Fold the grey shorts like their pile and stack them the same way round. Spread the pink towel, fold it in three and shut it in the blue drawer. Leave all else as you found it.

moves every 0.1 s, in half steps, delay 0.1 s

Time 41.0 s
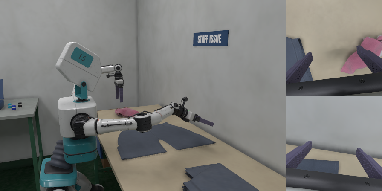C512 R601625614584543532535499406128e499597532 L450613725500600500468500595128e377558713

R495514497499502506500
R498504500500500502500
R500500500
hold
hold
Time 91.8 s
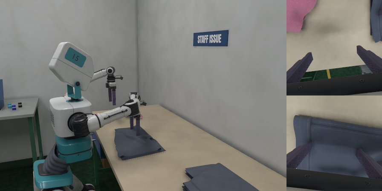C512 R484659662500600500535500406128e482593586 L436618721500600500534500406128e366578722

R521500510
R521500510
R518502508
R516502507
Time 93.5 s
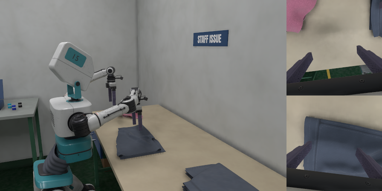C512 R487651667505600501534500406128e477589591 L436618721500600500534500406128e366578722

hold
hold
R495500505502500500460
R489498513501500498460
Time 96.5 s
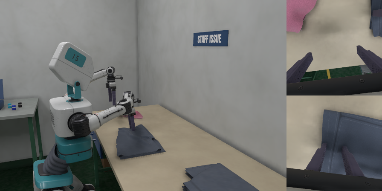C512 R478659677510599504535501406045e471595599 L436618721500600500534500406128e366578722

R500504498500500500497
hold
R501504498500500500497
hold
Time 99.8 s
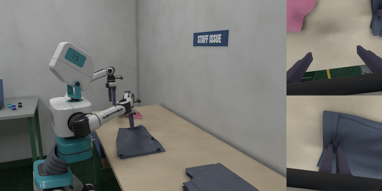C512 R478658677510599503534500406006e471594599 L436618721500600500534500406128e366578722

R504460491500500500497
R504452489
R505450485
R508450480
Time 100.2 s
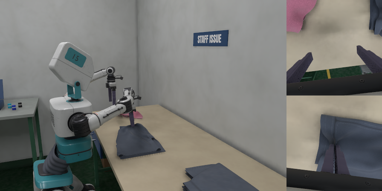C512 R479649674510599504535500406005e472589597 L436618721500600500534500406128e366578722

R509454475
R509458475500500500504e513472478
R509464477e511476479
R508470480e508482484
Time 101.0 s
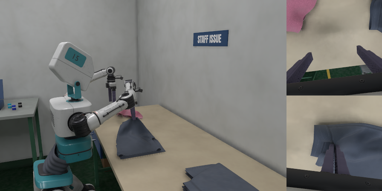C512 R482636667510599504534500406005e476582591 L436618721500600500534500406128e366578722

R500500500
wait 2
R501500498
R503500497 L498500500500498500500 B499500503
R503500497 L494500501 B499500506
R503500495500502500500 L489500505500498500500 B500500508
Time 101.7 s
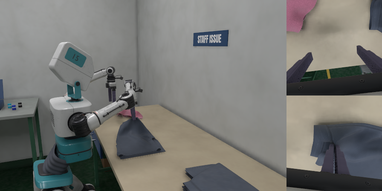C512 R482637667510599504535500406005e476583590 L435618721500600500535500406128e365578722

R504500493 L489500505500498500500 B500500511
R510500489500504500500 L491500504500498500500 B500500514
R511498485500504500500 L489500505500498500500 B500500516
R512498483500504500500 L491500504500498500500 B500500517
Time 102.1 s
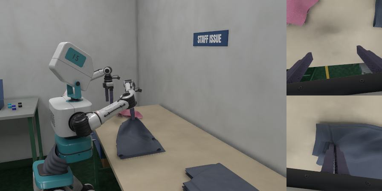C512 R480636669510599504536500407005e478583592 L427618724500600500540500409128e356579721

R516500480498506500500 L492500502 B500500519
R519500477498506500500 L492500502500498500500 B500500520
R519500475500506500500 L492500502 B500500521
R520500473500508500500 L494500501 B500500522
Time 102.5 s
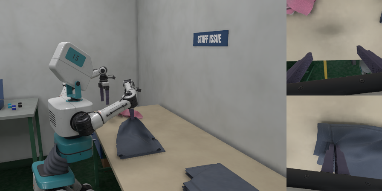C512 R479636670510599504538500407005e481583594 L417618727500600500547500412128e347580720

R522500472500508500500 L496500501 B500500523
R522500472500508500500 B500500522
R522498472500508500500e518494473 B500500521
R522498470500508500500e518492473 L502500500 B500500520
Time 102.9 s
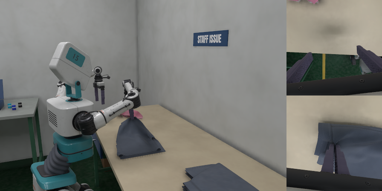C512 R479637671510599504538500408005e486583596 L407618730500600500553500415128e337580717

R522500472498508500500 L504500499 B500500519
R522500472498508500500 L506500499 B500500518
R519500475500506500500 L506500499 B500500516
R517498477500506500500 L508500498 B500500513
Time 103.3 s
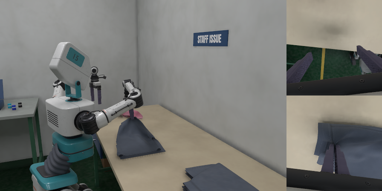C512 R479636671510599504538500407005e490583596 L399618731500600500558500418128e331580715

R518500479500506500500 L510500500500502500500 B500500510
R514500482500506500500 L510500500 B500500508
R511500485 L510500498500502500500 B500500506
R507500488500502500500 L510500498500504500500
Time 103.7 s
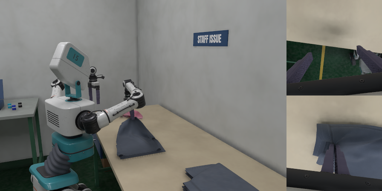C512 R480636669510599504536500407005e492583595 L397618731500600500560500420128e330579713

R508500492500502500500 L512500499
R507500494500502500500 L512500499
R503500495 L506500499500502500500
L502500500
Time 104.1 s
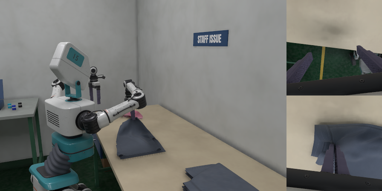C512 R481637668510599504535500406005e493583594 L399618731500600500558500419128e332578714

hold
hold
R509500504
R521500510
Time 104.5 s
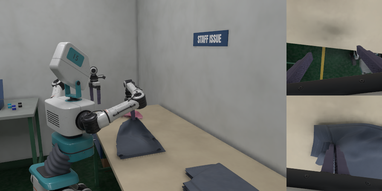C512 R482636668510599504535500406005e493583594 L400618731500600500558500418128e332578714

R526502514499500502500
R528502516
R528506516
R526510516500500500500
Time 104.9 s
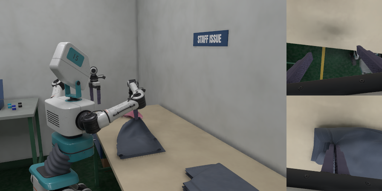C512 R488637671509600503535500406005e492584596 L399618731500600500558500418128e332578714

R521516520500500502500
R513520522500500502500
R507528521
R500534518500500502500
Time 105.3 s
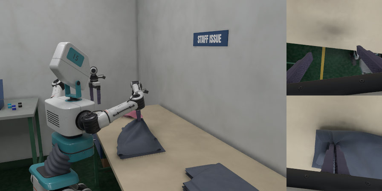C512 R491642676507600503535500406005e490587600 L399618731500600500558500418128e332578714

R493536516
R491536514500500502500
R488534509499500502500
R487534505
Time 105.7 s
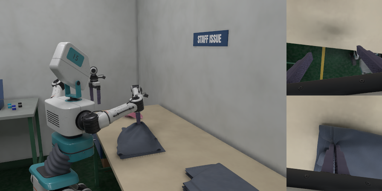C512 R490649678505600502535500406005e489591602 L399618731500600500558500418128e332578714

R488530503500500502500e501510504
R488526503e500504502
R490524500499500502500
R490520500
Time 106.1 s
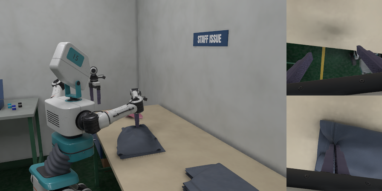C512 R487656679504600501535500406005e489594603 L399618731500600500558500418128e332579714

R494512499
hold
hold
hold
R496500509500500500540
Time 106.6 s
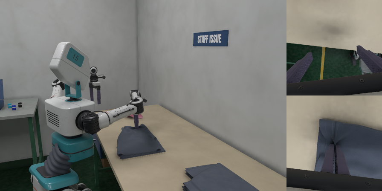C512 R486658679504600501535500406005e489595603 L400618731500600500558500418128e332578714

R494502518500500500540
R491502523500500500540
R492502520500500500538
hold
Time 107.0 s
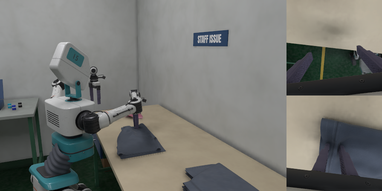C512 R485658683503600501535500406050e485595608 L399618731500600500558500418128e332578714

R499498502
R498488500
R496476501
R496468499
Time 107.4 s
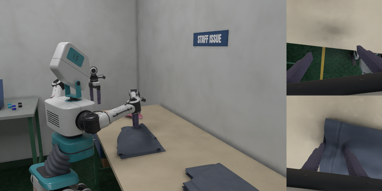C512 R484656684503600501535500406055e485594608 L400618731500600500558500418128e332578714

R493466497
R493468497
R494474499
R498486500
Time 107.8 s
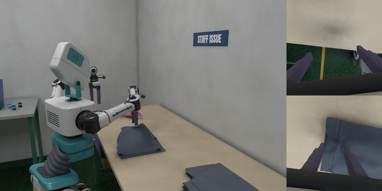C512 R483649683504600501535500406055e484591608 L399618731500600500558500418128e332578714

R500496500
hold
hold
R494508499498500500512
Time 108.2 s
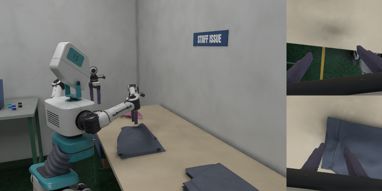C512 R483648683503600501535500406055e484591608 L399618731500600500558500418128e332578714

R490516500494500501500
R488522501492500500500
R486524501492500500500
R488522501494500499500
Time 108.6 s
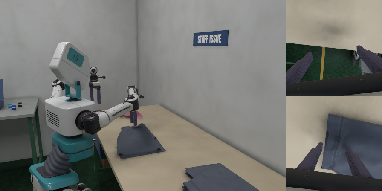C512 R480652683503600496535495406067e481593611 L399618731500600500558500418128e332578714

R490518500494500501500
R494516499
R498516499
R500518500
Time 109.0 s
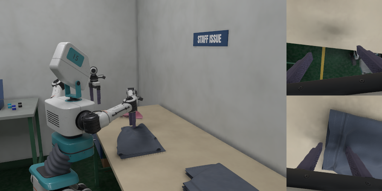C512 R478656683502600493535493407067e479595613 L399618731500600500558500418128e332578714

R500518500
R500518500
R500516500
R500510500
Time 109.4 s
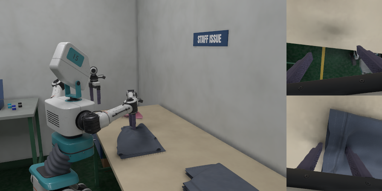C512 R478660683502600493535493407067e480597613 L399618731500600500558500418128e332578714

hold
hold
R503506495498500499494
R506506488495500497500e500492500
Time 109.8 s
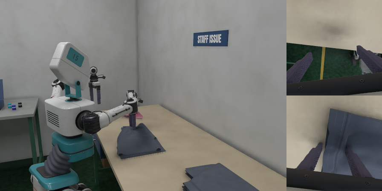C512 R478660683502600494535493407067e480597613 L399618731500600500558500418128e332578714

hold
R504506491
R503506493496500499494
hold
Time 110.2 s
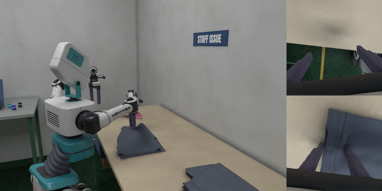C512 R479660682503600493535492407056e480596612 L399618731500600500558500418128e332579714

R503506495498500499497
hold
hold
R504506491493500497494
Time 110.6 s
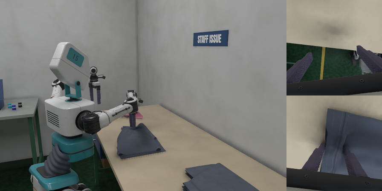C512 R479660682503600493535492407054e480596612 L399618731500600500558500418128e332579714

R507504486491500498500
R505506486493500497494
R504506491
R503506493496500499496
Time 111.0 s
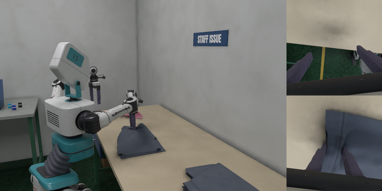C512 R479660681504599490534489407043e480596613 L399618731500600500558500418128e332579714

hold
R503506495
R503506495498500499494
R504506491496500499500
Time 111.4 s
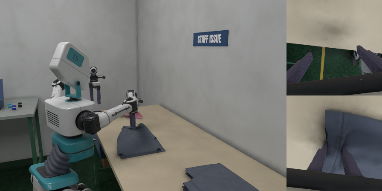C512 R479660681504599489534488407035e479596613 L399618731500600500558500418128e332579714

R506504488493500497494
R506506488
R504506493498500499497
hold
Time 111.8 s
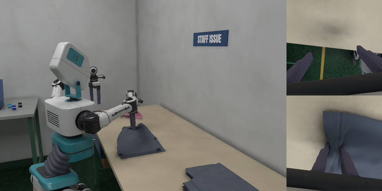C512 R480660679505599487534486407027e479596613 L399618731500600500558500418128e332579714

hold
R504504489498500500494
R507502484
R506502490498500500494
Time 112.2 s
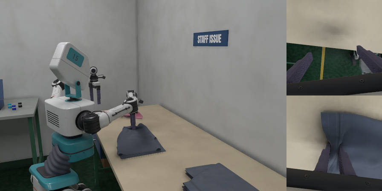C512 R480660678505599487534486407022e481596612 L400618731500600500558500418128e332579714

hold
R500504498500500498494
hold
R501504498500500500495
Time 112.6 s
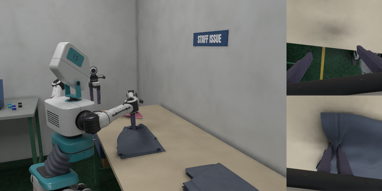C512 R480659677506599487534485407014e481595611 L399618731500600500558500418128e332579714

hold
hold
R502508500498500500496
hold
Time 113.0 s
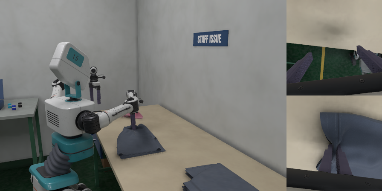C512 R480659677505599486534485407010e481595611 L399618731500600500558500418128e332579714

hold
R501494498
R503478495500500500497
R504464491
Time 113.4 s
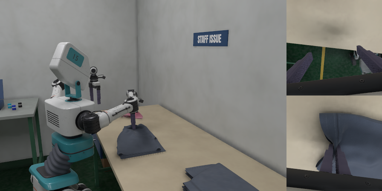C512 R481657677505599486534485407008e481594611 L400618731500600500558500418128e332579714

R506454488
R505452486500500500497
R506452482
R509456477
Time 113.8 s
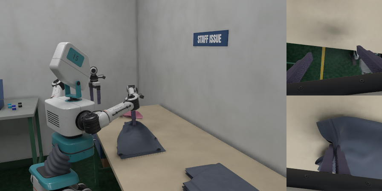C512 R482647673505599486534485407007e483589608 L399618731500600500558500418128e332579714

R509458477
R507466478e511474479
R506472482e508472480
R506484488e504484489
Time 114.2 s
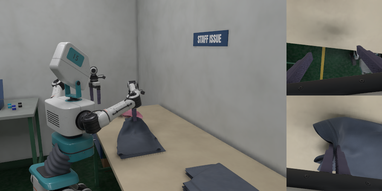C512 R484639669505599486534485407007e486584604 L400618731500600500558500418128e332578714

hold
hold
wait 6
R500498500
R502488491504500501500
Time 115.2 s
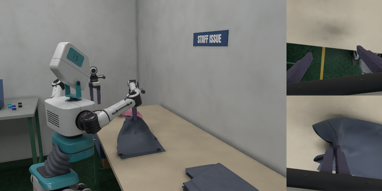C512 R484638668505599486534485407007e486583604 L400618731500600500558500418128e332578714

R507478484509500504500
R510472479514500505500
R509472477514500505500
R508470473514500505500
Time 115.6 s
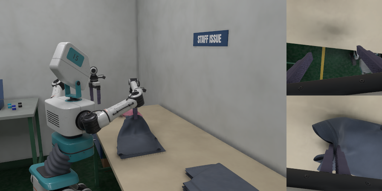C512 R485633665502600494535493406007e492582594 L400618731500600500558500418128e332578714

R510468473514500505500
R512466471516500507500
R511466469516500507500
R513466466516500507500e524496437
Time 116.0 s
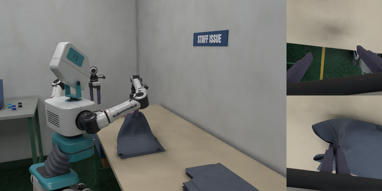C512 R488626658498600506535506406007e499581582 L399618731500600500558500418128e332578714

R514466464518500508500e523498433
R515466459518500508500e521504425
R516468455518500508500
R518470453518500508500
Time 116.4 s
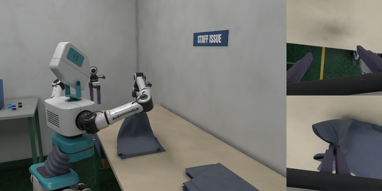C512 R490620651494598518534519408007e503581569 L400618731500600500558500418128e332579714

R519472450520500508500
R519476448520500508500
R520480446521500510500
R520484446521498510500
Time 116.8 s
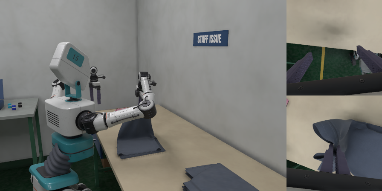C512 R495613640489594533533535412007e506586551 L400618731500600500558500418128e332579714

R522488444521498510500
R521492442523500509500
R523498439523500509500e475532403
R523502439523500509500e468530407
